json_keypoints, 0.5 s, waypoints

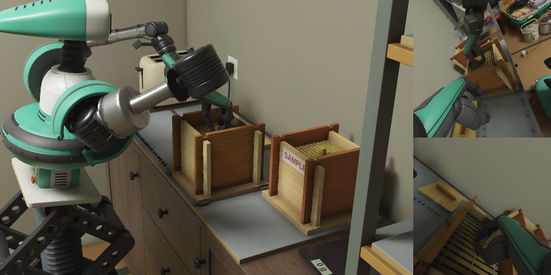R 450 -60 191, 2 1 -100, 100 -1 2, 9, tips 15 34 124, 24 55 124, 6 60 125, -10 43 56, -22 42 51. L 414 152 227, -1 0 -100, -37 93 0, 27, tips 15 -26 125, 24 -67 126, 6 -68 126, -10 -40 66, -21 -39 59. Base. Camera -234 -1419 842, 39 82 -41, 90 -43 0
{"right": {"points": [446.9, -61.0, 311.5, 435.3, -60.2, 191.1, 464.4, -60.5, 191.8], "thumb": [14.7, 33.5, 123.9], "index": [24.3, 55.1, 124.2], "middle": [6.3, 60.2, 125.0], "ring": [-10.4, 43.0, 55.7], "little": [-21.9, 41.7, 50.9]}, "left": {"points": [415.0, 152.2, 347.2, 405.6, 174.0, 227.3, 422.6, 130.5, 227.2], "thumb": [15.0, -25.9, 124.6], "index": [23.6, -67.3, 125.8], "middle": [6.0, -68.0, 125.5], "ring": [-10.0, -40.2, 65.7], "little": [-21.1, -39.2, 59.1]}, "base": [0.0, 0.0, 0.000]}

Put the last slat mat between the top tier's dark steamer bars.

{"right": {"points": [447.1, -61.2, 311.4, 426.3, -60.3, 190.9, 473.7, -60.7, 192.1], "thumb": [14.4, 24.5, 124.1], "index": [24.2, 67.6, 125.4], "middle": [6.3, 69.1, 125.2], "ring": [-10.4, 41.5, 59.7], "little": [-21.4, 40.2, 53.9]}, "left": {"points": [415.2, 152.0, 347.5, 405.7, 173.9, 227.6, 422.9, 130.1, 227.4], "thumb": [15.1, -25.1, 124.6], "index": [22.8, -66.8, 125.7], "middle": [5.8, -67.6, 125.5], "ring": [-10.1, -40.4, 65.6], "little": [-20.8, -39.2, 59.1]}, "base": [-0.1, 0.0, 0.000]}
